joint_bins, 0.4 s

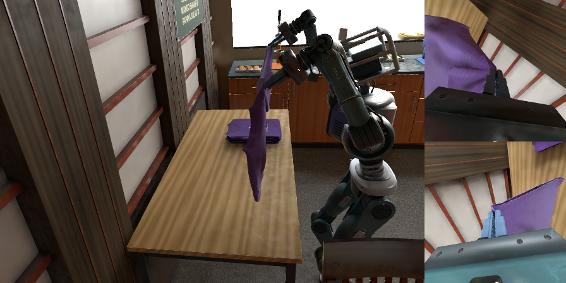R joints 137 57 -70 100 -92 103 -49, 416 -299 1449, 82 0 -57, -57 -2 -82, 4. L joints 150 59 -87 100 94 -97 150, 417 305 1447, 82 0 -58, 55 33 77, 4. Torso joints 425. Base. Camera 406 1409 1811, 18 -87 -46, -98 -16 -7

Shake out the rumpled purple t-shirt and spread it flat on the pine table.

134 142 138 153 145 142 142 9 136 143 138 154 140 112 138 0 128 128 128 128
